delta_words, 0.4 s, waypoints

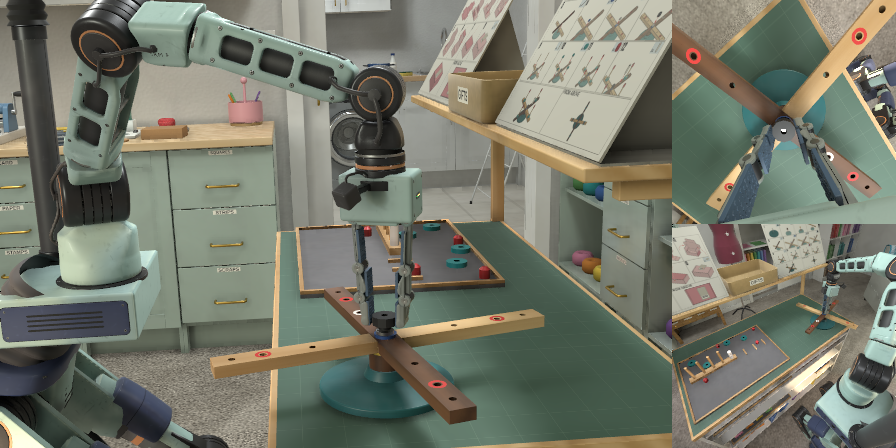R 50 345 997, 0 100 0, -95 0 32, 33. Base. Camera 1204, -1 22 97, 100 4 0

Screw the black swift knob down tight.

R left 1 cw 49 close 11 B500500500
